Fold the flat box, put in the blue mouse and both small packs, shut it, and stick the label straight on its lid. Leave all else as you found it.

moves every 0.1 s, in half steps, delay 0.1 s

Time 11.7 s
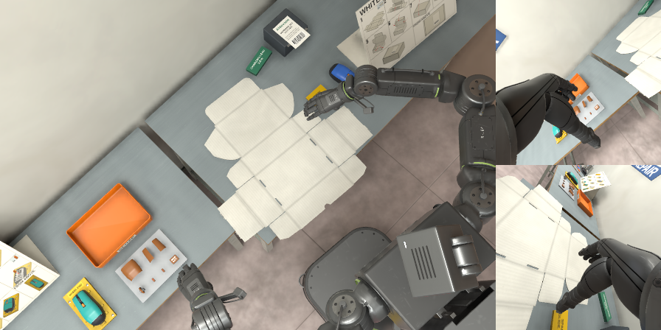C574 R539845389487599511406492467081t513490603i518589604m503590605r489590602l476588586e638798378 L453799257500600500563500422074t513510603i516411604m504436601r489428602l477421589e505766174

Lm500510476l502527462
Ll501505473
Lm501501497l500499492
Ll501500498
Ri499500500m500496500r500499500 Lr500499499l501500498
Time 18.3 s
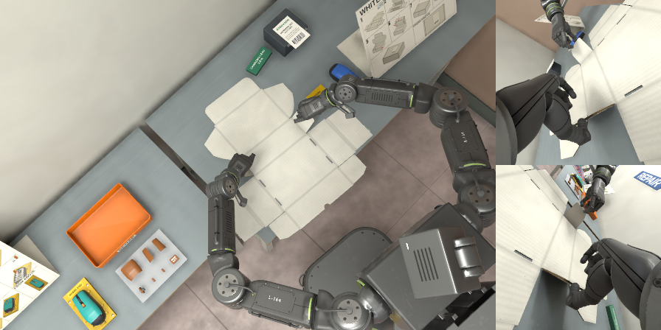C574 R523865391476596512411484457020t511518588i513565591m505537563r492534555l482533550e621811376 L478865354492596526440516422021t512483588i513435591m505463563r492466556l482467550e472809256

R437538453498524501500t505497501 L558540551500476497500t505502500
R450556463498532501500 L545556541500468500500t504505502
R459552471500536503500t502495502 L538552534501464502500t502505502
R472548478501536502500t500495502 L528548522503464500500t500505502
R483546485501532502500 L518546513503468500500t499504501e517518527
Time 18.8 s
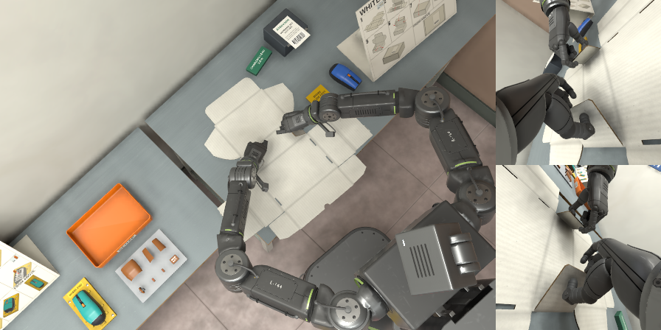C574 R512873384479597515405484473022t517517589i513565591m505537563r492534555l482533550e613811375 L487873363489597523455516412022t518484589i513435591m505463563r492466556l482467550e474809264

R489538493501524502500t499497501 L508536507503476500500t498503501
Rt499498501 L503522503
R500482497501502502500e498488504 L503482500501498502500
R503438497501494502500e507458515 L503438497501506502500
R506404498501488502500 L503404495500512500500
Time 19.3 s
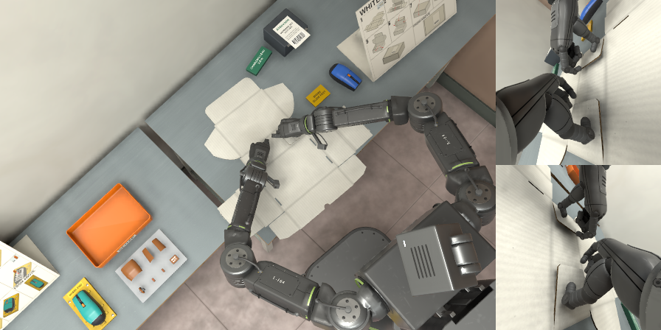C574 R509878382481596519402483488027t516512591i513565591m505537563r492534555l482533550e611812374 L489878365485596522468517407026t516488590i513435591m505463563r492466556l482467550e475810266

R506396498500486500500 L502396493500514500500
R505422496t499501500 L503422495t499499500
R503458497t498501500
Lt499499500
L502496499t499499500
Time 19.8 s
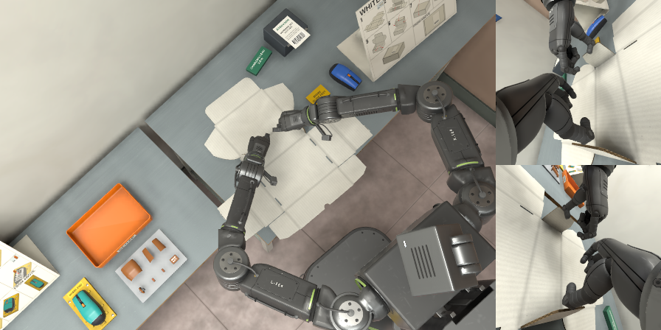C574 R510862382480596518403483481026t514512591i513565591m505537563r492534555l482533550e613804377 L489863365487596523462517409026t515487590i513435591m505463563r492466556l482467550e473801264

Rt499501500 Lt499500500
Lt499500500
hold
hold
L503498497
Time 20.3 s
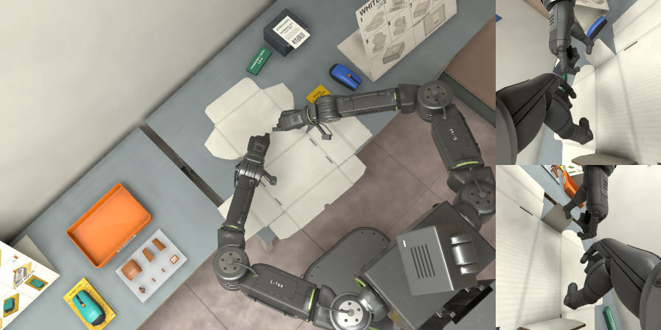C574 R510862382480596517403483481025t513513591i513565591m505537563r492534555l482533550e613804377 L489862365487596523462517409025t513487590i513435591m505463563r492466556l482467550e473801264

hold
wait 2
R520504461482510499500 L521500478489514496500
R541512426463522499500 L541502459479528493500
R561518397453532499500 L557502444471538490500
R572524388458536498500 L563508441468542489500
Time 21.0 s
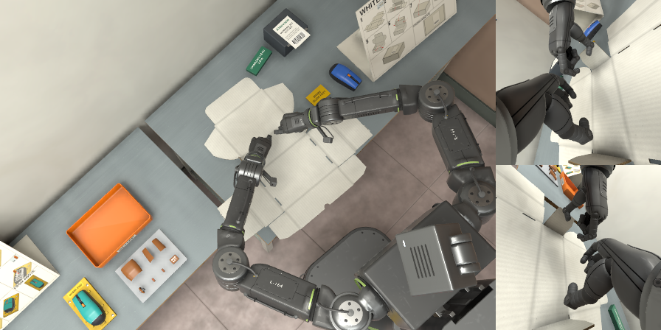C574 R512863377481598510402482487025t513513591i513565591m505537563r492534555l482533550e616805377 L491863362490598519456513411025t513487590i513435591m505463563r492466556l482467550e472800264

R579528388469536499500 L557530447470538488500e508520514
R582532391479536499500 L549558456474534490500e513530520
R584534394487536500500 L530584471482522494500
R588536396494536499500 L516594485
R588534396498536501500e556570458 L505580493
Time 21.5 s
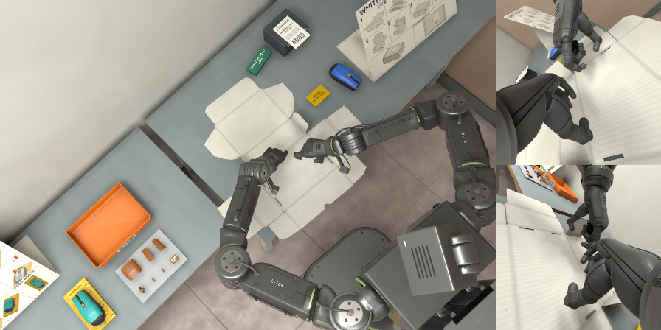C574 R529869354481598493403483517025t513513591i513565591m505537563r492534555l482533550e631818374 L503871352499600501435501424025t513487590i513435591m505463563r492466556l482467550e474804266

R589536397500536500500e549568456 L502558496
R585544401500532500500e542568451 L502534496
R577552410500528500500e537566447 L500524497
R552540437500518500500 L502518499
L502516499
